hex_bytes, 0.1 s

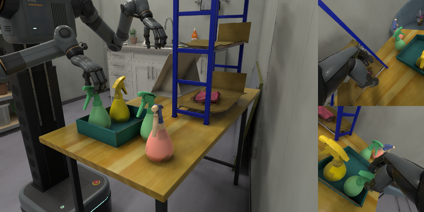R -254 228 854, 3 100 3, 87 -1 -49, 40, tips 17 18 123, 26 75 124, 6 75 125, -15 75 121. L -29 88 1115, 4 100 -4, -66 6 75, 52, tips 17 -13 123, 27 -81 124, 6 -81 124, -16 -81 121. Base. Camera 413, 0 34 94, 100 1 0

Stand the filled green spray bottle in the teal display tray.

80580375E800800800971800800800800800800800800800800800800800800800800800800759800800800800800800800800800800800800800800800
